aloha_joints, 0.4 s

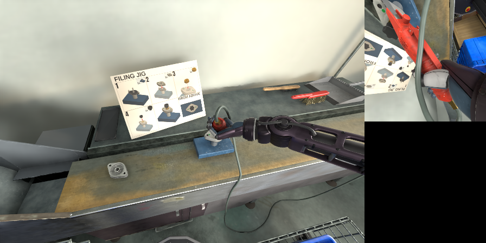R joints 92 40 -105 109 -24 17 -35, 481 74 245, 44 88 18, -48 40 -78, 0, tips 46 52 78, 22 44 97, 6 25 76, -6 23 78, -17 30 77. Torso joints 594. Base. Head 22 45. Camera 127 27 572, 66 26 -71, 37 -93 0
[1.611, 0.703, -1.839, 1.911, -0.416, 0.297, -0.615, 0.00, 0.046, 0.052, 0.078, 0.022, 0.044, 0.097, 0.006, 0.025, 0.076, -0.006, 0.023, 0.078, -0.017, 0.030, 0.077, 0.594, 0.000, 0.000, 0.000, 0.376, 0.787]

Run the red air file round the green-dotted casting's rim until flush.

[1.568, 0.706, -1.791, 1.879, -0.423, 0.375, -0.673, 0.00, 0.039, 0.064, 0.069, 0.018, 0.036, 0.094, 0.005, 0.025, 0.072, -0.006, 0.022, 0.074, -0.014, 0.027, 0.072, 0.594, 0.000, 0.000, 0.000, 0.375, 0.787]
